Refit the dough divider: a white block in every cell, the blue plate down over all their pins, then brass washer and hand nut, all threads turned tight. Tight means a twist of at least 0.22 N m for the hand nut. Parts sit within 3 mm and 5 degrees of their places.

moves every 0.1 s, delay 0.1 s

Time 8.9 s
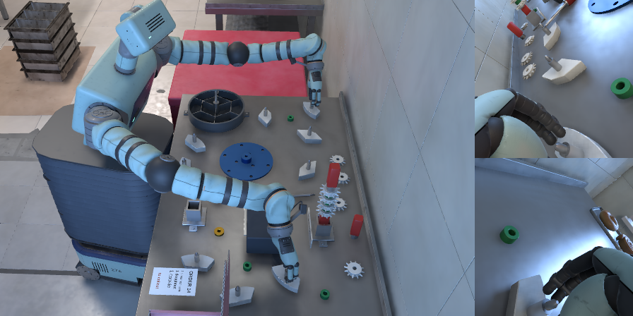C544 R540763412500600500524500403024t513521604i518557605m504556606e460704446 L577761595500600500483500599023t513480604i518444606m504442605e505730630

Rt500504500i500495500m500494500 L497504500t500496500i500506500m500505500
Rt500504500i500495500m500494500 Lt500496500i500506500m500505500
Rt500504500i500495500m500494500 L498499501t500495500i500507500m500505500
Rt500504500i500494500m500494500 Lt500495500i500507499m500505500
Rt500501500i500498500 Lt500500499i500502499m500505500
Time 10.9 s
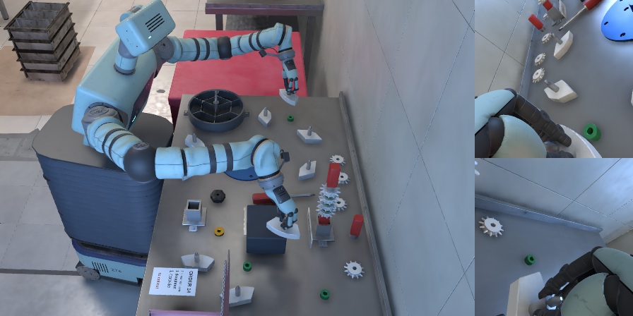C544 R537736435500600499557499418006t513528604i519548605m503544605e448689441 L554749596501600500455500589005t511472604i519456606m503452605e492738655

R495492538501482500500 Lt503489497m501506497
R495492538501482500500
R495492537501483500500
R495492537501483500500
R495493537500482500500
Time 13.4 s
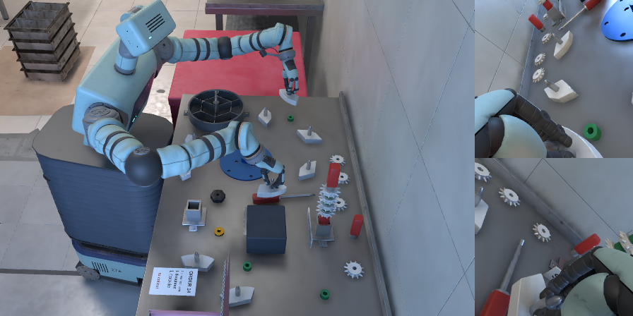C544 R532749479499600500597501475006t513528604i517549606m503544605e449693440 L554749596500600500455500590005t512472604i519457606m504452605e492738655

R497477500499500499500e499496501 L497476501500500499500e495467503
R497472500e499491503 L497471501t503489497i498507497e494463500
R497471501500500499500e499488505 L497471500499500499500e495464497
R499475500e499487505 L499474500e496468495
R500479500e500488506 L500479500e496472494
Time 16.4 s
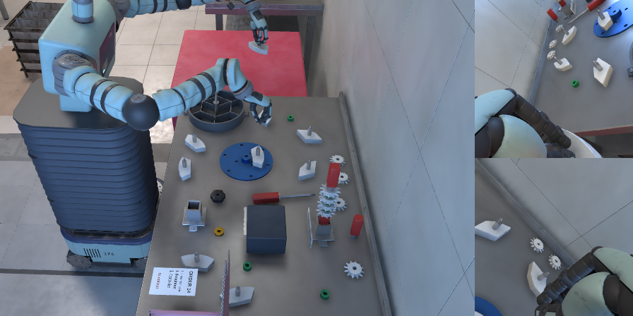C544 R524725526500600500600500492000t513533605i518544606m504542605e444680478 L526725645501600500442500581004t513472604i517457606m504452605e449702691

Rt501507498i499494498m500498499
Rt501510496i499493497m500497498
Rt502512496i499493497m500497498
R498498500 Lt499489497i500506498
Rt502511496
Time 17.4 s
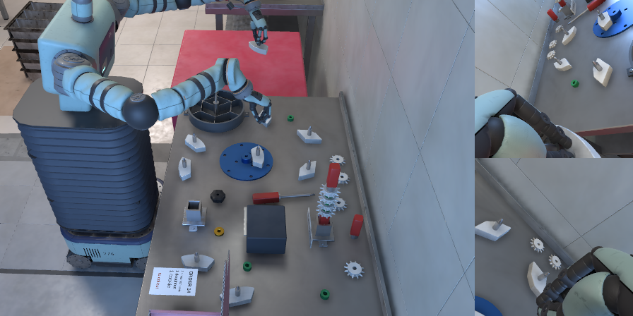C544 R524726526500600500600500492000t512536603i518542605m504541604e444681478 L527725645500600500442500581004t512472605i518458605m504452605e449702691

Rt501508497
Rt501507497
Ri499495498
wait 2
R499500500500497500500t500501498i500501500m500503500 Lt501488496i499504498m500507497
R499502500500493500500t500488501i501512502m500514502
R498505500500488500500t500478501i501521502m500518502
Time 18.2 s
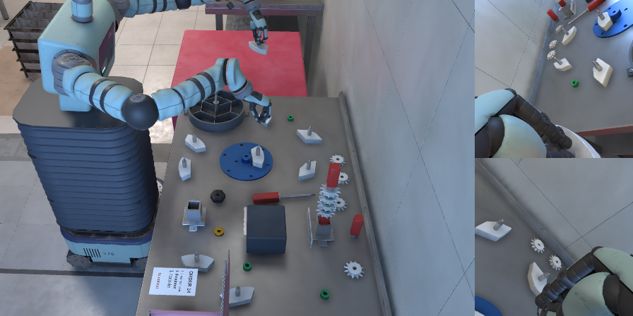C544 R524726526500600500600500493000t512535603i519542605m504541604e444681478 L527725645501600500442500581004t512472605i518458605m504452605e449702691

R498507501500484500500t500479501i500519501m500519500
R498507501500482500500i499516499m500512499
R499508501500482500500t500495500i499507498
R499508501501482500500i499503499m500503500
R498508502501481500500
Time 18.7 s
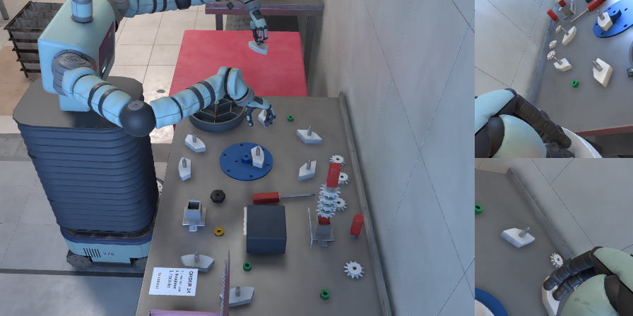C544 R524730526500600499597500523037t512514604i519564606m504563605e442685476 L527725645501600500442500581004t512471604i518457605m503452605e449702691

R498508501500481499500
R499508501500482499500
R499508502500482500500t501501500i499499499
R498508502500481500500
R499507501500481500500i500499500
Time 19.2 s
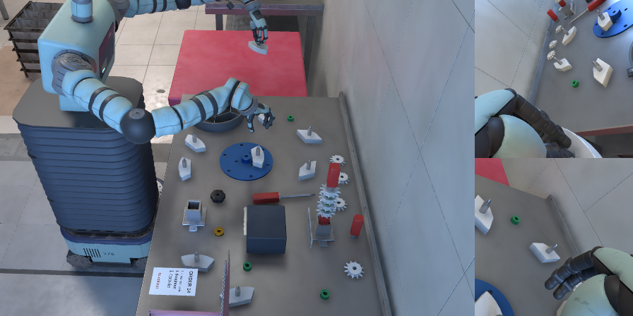C544 R524736527500600500583500555037t512514604i518564605m504564605e442691476 L527725645501600500442500581004t512471604i518457605m503452605e449702691

R499508501500481500500
R499508501500481500500
R498510502500482500500
R498513502500483500500
R498517501500484499500
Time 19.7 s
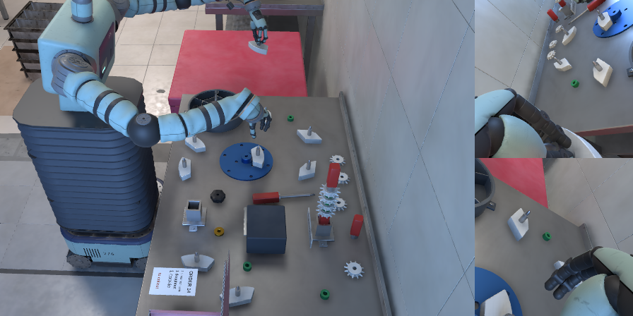C544 R524741528500600500558500581036t513515604i518563605m504564605e445698480 L527725645501600500442500581004t512471604i518457605m503452605e449702691

R498519501500489500500
R499518500500495500500
R499511500
hold
hold
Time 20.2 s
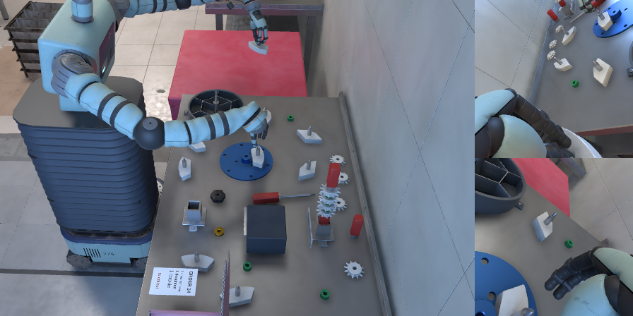C544 R524751529500600501543499590036t513515604i518563605m504564605e446704484 L527725645500600500442500581004t512471604i518457605m503452605e449702691

hold
hold
R499505500499500500500t500505500i500495500m500495500
R499512501
R498516501i500494500m500495500
R498517500t500504500i500494500m500495500
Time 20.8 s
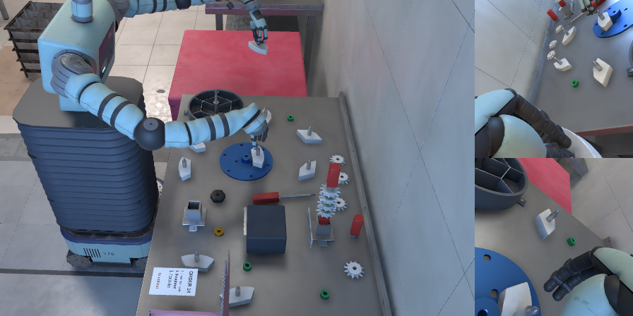C544 R524754529500600500544500590030t513518604i518560606m504560605e447705485 L527725645501600500442500581004t512471604i518457605m503452605e449702691

R499514500i500494500m500495500
R499509500t500503500i500494500m500495500
R498506500t500503500i500494500m500495500
R498504500t500504500i500494500m500495500
Rt500504500i500494500m500495500
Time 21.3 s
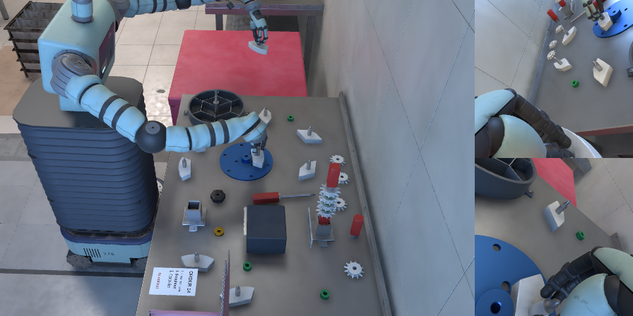C544 R524762529500600500543500590018t513522604i518552606m504553605e446709486 L527725645501600500442500581004t512471604i518457605m503452605e449702691

Rt500504500i500494500m500495500
Rt500504500i500499499m500495500
Rt500502500m500495500
Rt500499500m500497500 Lt500489497i500504499m501508496
Rt500504499i499494499m500499499
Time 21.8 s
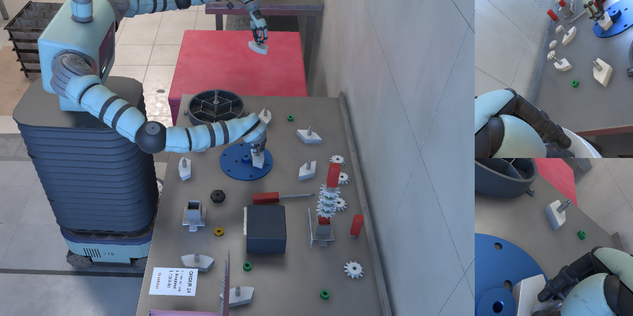C544 R524762529500600500544500590009t513526605i518547605m504547606e446710486 L527725645501600500442500581004t512471604i518457605m503452605e449702691

R499497500t500509497i499492498m500498498
R499489500t500507498i499494499m500500499
R498478501t500507498m500499499e503487498
R496467508t501507499i500495499m500498499
R493462518t501508498i500494498
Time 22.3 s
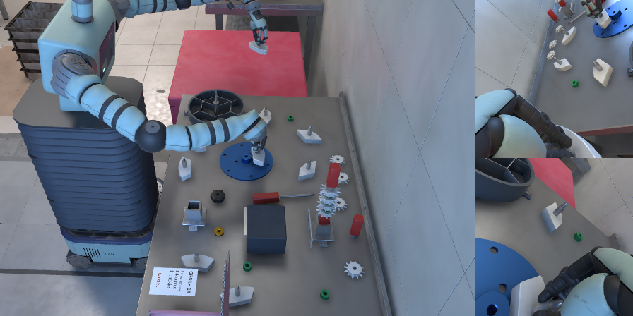C544 R524758529500600500544500590008t513526604i518545606m503547605e446707485 L527725645500600500442500581004t512472605i518457606m504452605e449702691

R489471532500502500500t501509497i499493497m500497498
R486484544500503500500t501510497i499492497m500496498
R485493549500503500500t501511497
R485500550500502500500
R485502551500502500500
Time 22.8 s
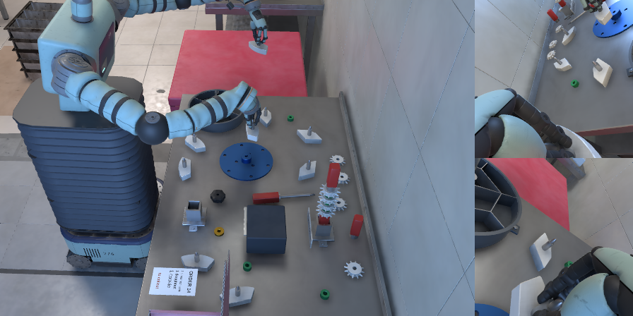C544 R518746548500600499547501588007t512527604i518545606m503547605e449700486 L527725645500600500442500581004t512472605i518457606m504452605e449702691

R484502550501503500500
R484502550501503500500
R484502549500502500500e513499527
R485501547500502500500e512498529
R487501543500502500500e510500529
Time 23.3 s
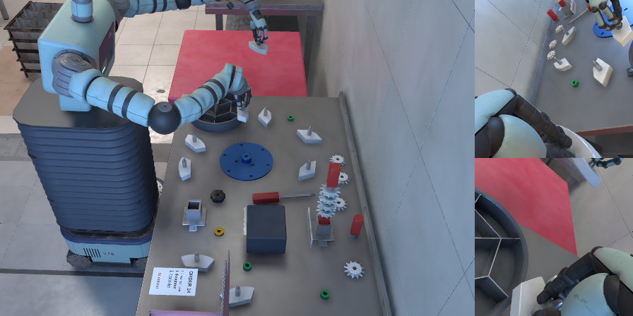C544 R510749576500600499551501586006t512527604i518544606m503547605e455700498 L527725645500600500442500581004t512472605i518457606m504452605e449702691

R489500533501502500500
R492500521
R495499509
R498498502500500499500
Lt501489496i499504498
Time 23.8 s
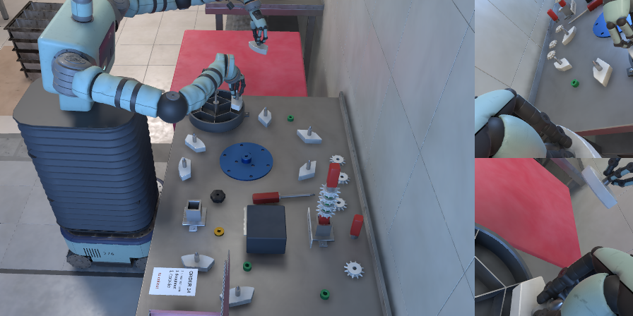C544 R506750592499600499553501585006t512527604i518544606m503547605e458701508 L527725646500600500442500581004t512472605i518457606m504452605e449702691

hold
R498498499501500500500
R498501499503501501500
R499505498505502501500
R499511498505502501500
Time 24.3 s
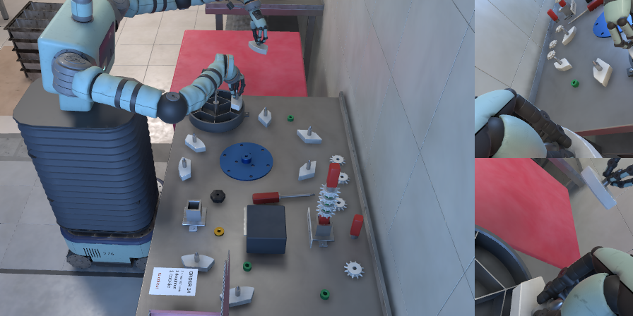C544 R505750592499600501554499584006t512527604i518544606m503547605e458701508 L527725646501600500442500581004t513472604i518457605m504452605e449702691

R499515499504501500500
R499516499t502510497i499492497m501497499
R499514499
R498511499
R498507499
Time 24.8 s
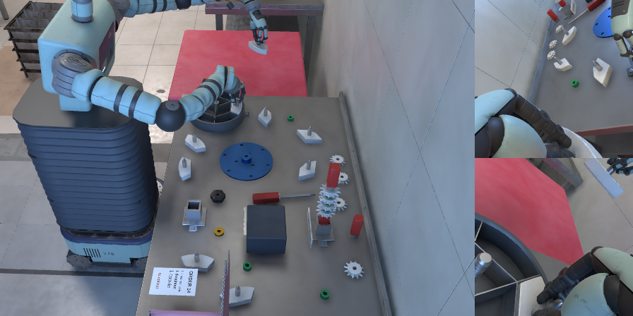C544 R506759592499600507555495583006t512527604i518544606m503547605e456708507 L527725645500600500442500581004t513472604i518457605m504452605e449702691

hold
hold
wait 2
Rt502507498i499494498m500497499
R499497499t501503499i500498499m500499499
R499493499t500499500i500501500m500501500
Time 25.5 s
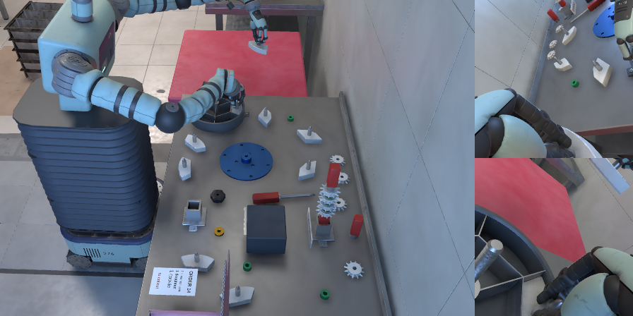C544 R506761592499600507555495583006t513527604i518544606m504547605e456709507 L527725645501600500442500581004t513472604i518457605m504452605e449702691

R498488500t500499500i500501500m500502500
R498481500t500498500i500502500m500502500
R499474499t500498500i500502500m500503500
R499467499t500495500i500508500m500507500
R498466499t500490500i500515500m500511500
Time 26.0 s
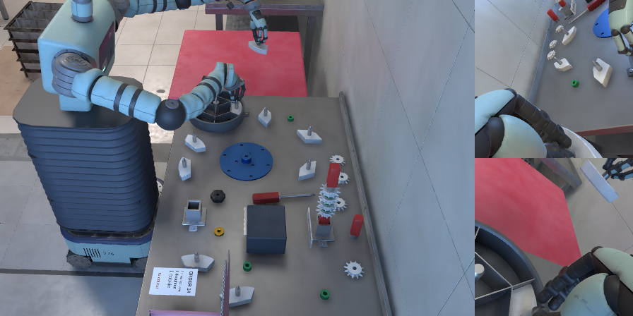C544 R506753592499600507555495583011t513525604i518546606m504550605e457705506 L527725645501600500442500581004t513472604i518457605m504452605e449702691

R498477499t500489500i500515500m500512500
R499489499t500493500i500511500
Rt500498500
R499498499
hold
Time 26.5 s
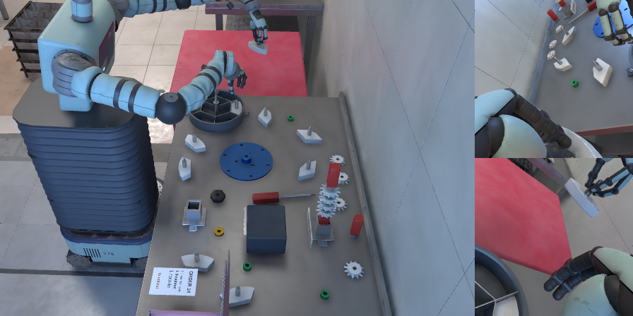C544 R506744592499600507555495583036t512514604i518563606m504563606e458699506 L527725645500600500442500581004t513472604i518457605m504452605e449702691

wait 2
Re498516504
Re495533507
R499498499e492539511
Re491539515
Re489537519
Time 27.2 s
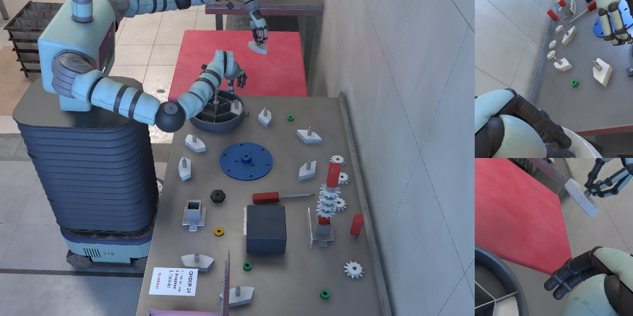C544 R506744592498600507555495583036t512515604i518563606m504563606e456711508 L527726645500600500442500581004t513472604i518457605m504452605e449702691

Re488536523
Re488532525
hold
Re498506507
R499498499
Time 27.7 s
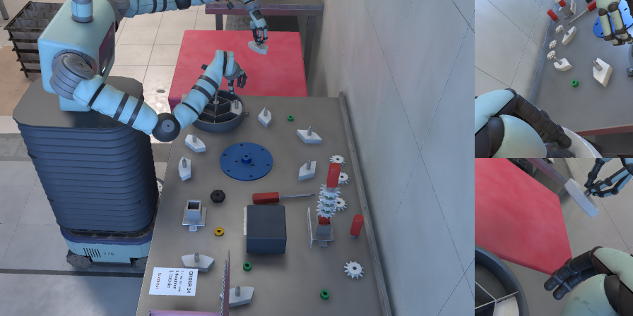C544 R505744592498600507555495583036t512515604i518563606m504564606e450727517 L527726646500600500442500581004t513472604i518457605m504452605e449702691

hold
hold
R494499491500501500500 L495500492500497500500
R488500481 L492502483500492500500
R482502470499501500500 L488503474500488500500
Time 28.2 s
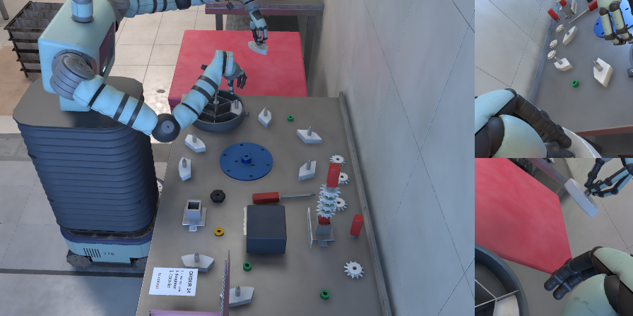C544 R505744591499600506556495583036t512515604i518563606m504564606e449728517 L526726644500600500440500580004t513472604i518457605m504452605e449703691

R477503461499502500500 L484505467500485500500
R475503456499502500500 L482506463500483500500
R474504455499502500500e475509463 L482507462500482500500
R474504455499502500500e472508464 L482507462499482500500
R473504455499502501500e471505463 L482507461499482500500
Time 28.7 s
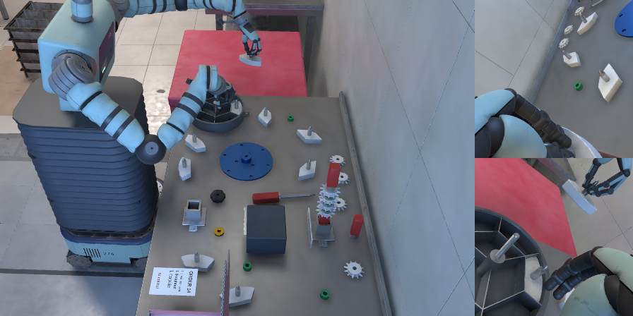C544 R493746570500600505559496581036t512515604i518563606m504564606e439734497 L518730627500600501420500559004t513472604i518457605m504452605e449704691

R473504454498502501500e469502463 L482507461500482500500
R473504454498502501500e466500465 L483506461500482500500
R473505454498502501500 L482507462499481500500
R474505455499503500500 L482508462499481500500
R474504455499503500500 L482507462500482500500
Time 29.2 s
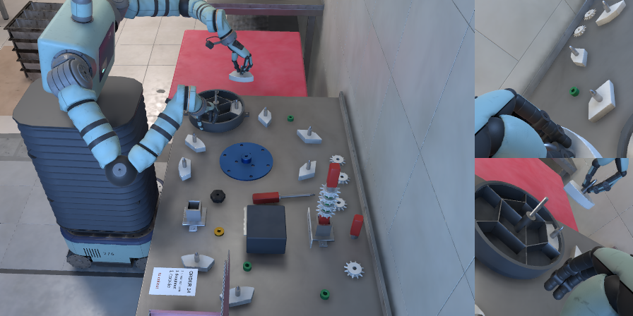C544 R479749545500600503562498578036t512515604i518563606m504564606e419735477 L509735605500600500404500528004t513472604i518457605m504452605e456705679

R474504456498502501500e457493475 L482507462500482501500
R475503458498502501500e457494480 L482507462499481500500
R477503461e459493484 L483508463499481500500
R482503470499501501500e469494489 L483513465499483500500
R488501481 L485517470500485500500
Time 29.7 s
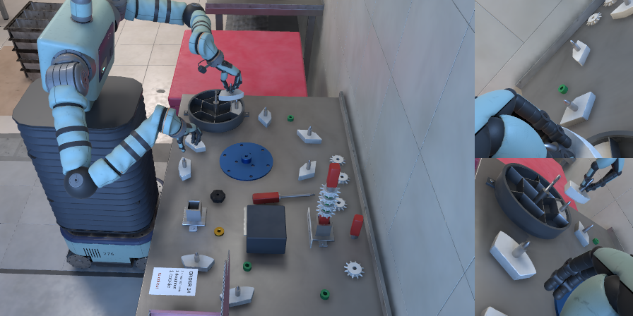C544 R466752521500600501565499576036t512515604i518563606m504564606e395732463 L500740584500600500400500493004t513472604i518457605m504452605e464705656

R494500491499501500500 L491519482500490500500
R497499498 L496517494499496500500
L498509500
hold
R499498501 L498498501
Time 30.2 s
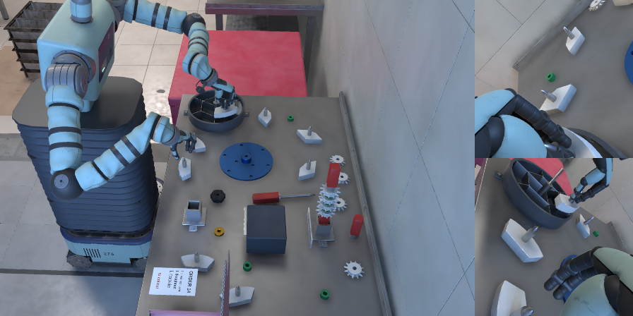C544 R463753516500600500566500575036t512515604i518563606m504564606e389731462 L496750575500600500402500478004t513472604i518457605m504452605e464709644

hold
L499498501
hold
L500498502
R500498502
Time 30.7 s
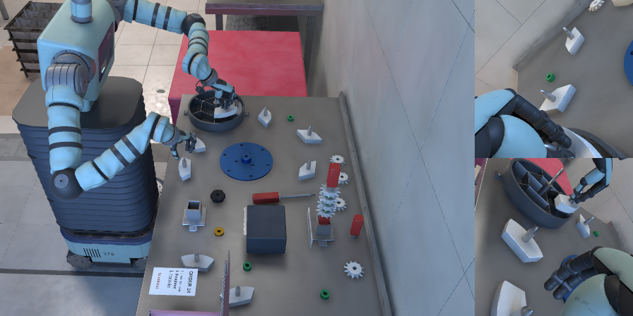C544 R462753516500600500566500575036t512515604i518563606m504564606e389730462 L496750575500600500402500478004t513472604i518457605m504452605e464709644

L499498502
hold
hold
hold
R498505502t500506500i499493500m500494500 L499503499501497500500
R498512502 L500509497502496501500
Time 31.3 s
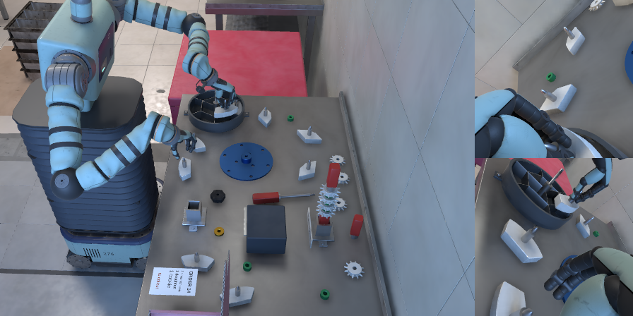C544 R463753516500600500566500575036t512515604i518563606m504564606e389730462 L496750575500600500402500478004t513472604i518457605m504452605e464709645

R499516501t500506500i500493500 L500513497502497501500
R499517501499499500500t500505500i500493500m500494500 L499515500
R499514501t500504500i500493500m500494500 L499514501
R499509501t500504500i500493500m500494500 L499512501
R499506501t500504500i500493500m500494500e498508506 L499509501
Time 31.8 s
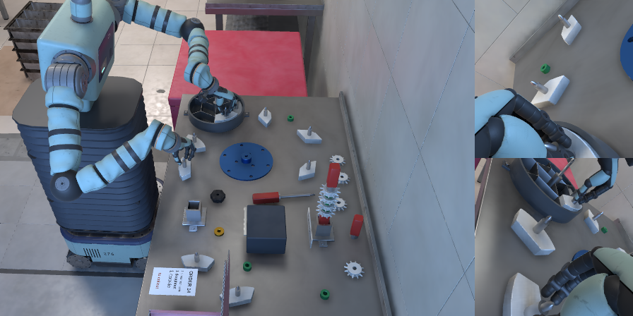C544 R463761516500600500566501575019t513523605i518553606m504555606e387735465 L496758574498600502404499474004t513472604i518457605m504452605e463712641

R499504501t500505500i500493500m500494500 L499506501
Rt500505500i500492499m500494500 L499502501
Rt500501500i500497499m500494500
R499499501t500503499i500495498m500499499
Rt501508498i499494498m500498499
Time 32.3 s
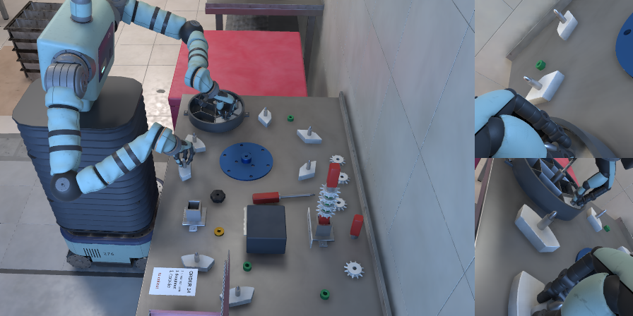C544 R462764516500600500566501575008t513526605i518545606m503547606e386737466 L496761574499600502403499474004t513472604i518457605m504452605e462714641

Rt501511497i499493498m500499498 Lt501491497i500503499m500506497
Rt501510497 Lt500497499i500501500m500502499
R500497501t501510497m500497498 L499497501t500501500i500499500m500499500
R500489501i500493497 L499493501t500501500i500499500m500499500
R499478501 L499487501t500502500i500498500m500498500
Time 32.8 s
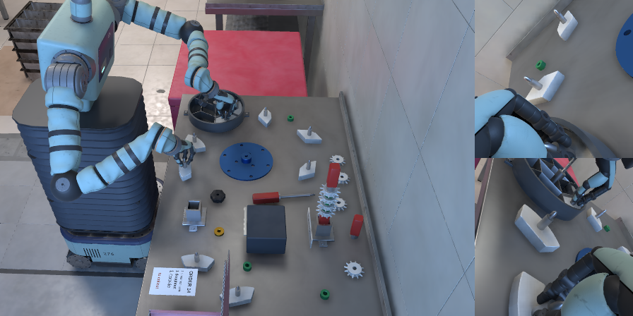C544 R463763516500600500566501575006t512527604i518545606m503548605e386737466 L496761574498600502403499474007t513473604i518457606m504451605e462714641

R499465503 L499480501t500502500i500497500m500498500
R500456507500497500500t501510497m501496498e521476487 L497475502t500505500i500492500m500494500
R503458517500492500500t502511497i498493498m501495498e531478491 L494470510499501500500t500510500i500484500m500489500
R506465529500487500500t502512497e541482498 L490466518499502500500t500511500i500485500m500488500
R507478536500484500500e544492507 L487462523500503499500t500507500i499487500
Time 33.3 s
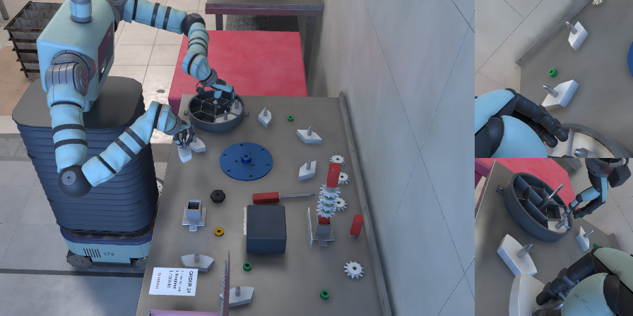C544 R464744522500600499559501581006t512528604i518543606m504548605e396726460 L494748576499600501403499475023t513480605i518446606m504443605e464708644

R508490539500483500500i499492497e541501515 L485459524500503500500
R508497540501482500500t502512496e540506521 L485459524500503500500
R507499540501482500500e538508524 L485458524500503500500i500499500e501459525
R507500540500482500500e538508527 L485458524500503500500
R508499540500482499500 L485458524500503501500
